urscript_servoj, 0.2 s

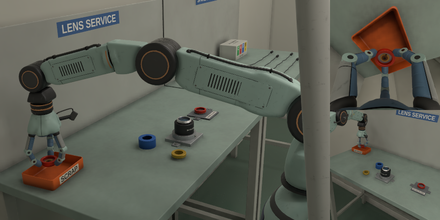R joints -15 60 38 -3 74 -111, 654 177 53, 1 0 -100, -59 81 -1, 41, tips 0 -29 146, 25 14 146, -25 14 146. Torso joints 261. Base. Camera -167 901 590, 47 -81 -35, -87 -50 -2
servoj([-0.2606, 1.0394, 0.6561, -0.0438, 1.2943, -1.9341])
rq_move(181)
set_thumb([0.000, -0.029, 0.146])
set_index([0.025, 0.014, 0.146])
set_middle([-0.025, 0.014, 0.146])
set_torso([0.261])
set_base([0.000, 0.000, 0.0000])

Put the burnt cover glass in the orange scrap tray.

servoj([-0.2547, 1.0559, 0.6922, -0.0437, 1.2398, -1.9378])
rq_move(207)
set_thumb([0.000, -0.019, 0.143])
set_index([0.012, 0.007, 0.142])
set_middle([-0.012, 0.007, 0.141])
